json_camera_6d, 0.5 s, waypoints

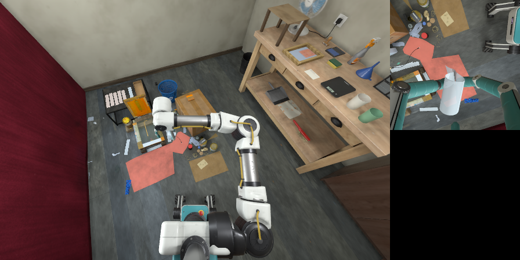R -141 39 885, 0 46 89, -50 77 -40, 48, tips 0 -7 200, 6 4 200, -66 39 200. Base. Head 0 62. Camera 1768, 0 -46 -89
{"arm": {"position": [-0.141, 0.039, 0.885], "rotation": [0.868, 0.440, -0.232, -0.497, 0.770, -0.401], "gripper": 0.048, "thumb": [0.000, -0.007, 0.200], "index": [0.006, 0.004, 0.200], "middle": [-0.066, 0.039, 0.200]}, "base": [0.000, 0.000, 0.000], "head": [0.002, 1.084]}

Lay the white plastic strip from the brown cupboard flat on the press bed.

{"arm": {"position": [-0.135, 0.039, 0.883], "rotation": [0.868, 0.443, -0.225, -0.497, 0.768, -0.403], "gripper": 0.047, "thumb": [0.000, -0.006, 0.200], "index": [0.006, 0.003, 0.199], "middle": [-0.066, 0.039, 0.200]}, "base": [0.005, 0.031, 0.048], "head": [0.004, 1.083]}
